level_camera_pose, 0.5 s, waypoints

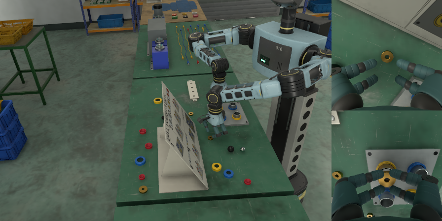R 229 841 1300, 0 100 0, 100 0 3, 8, tips 19 -12 109, 19 13 112, -19 13 109, -19 -12 111. L 177 873 1075, 0 100 0, -42 0 91, 34, tips 19 25 110, 19 -25 109, -19 -25 110, -19 25 109. Base. Camera 889, -3 56 83, 100 6 0
R557710575500600500600500503008t500500500i500500500m500500500r500500500 L544718519500600500458500591034t500500500i500500500m500500500r500500500 B500500500

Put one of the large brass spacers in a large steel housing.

R557712575500600500600500503000t500508493i500486491m500487489r500513492 L544720519500600500458500591033
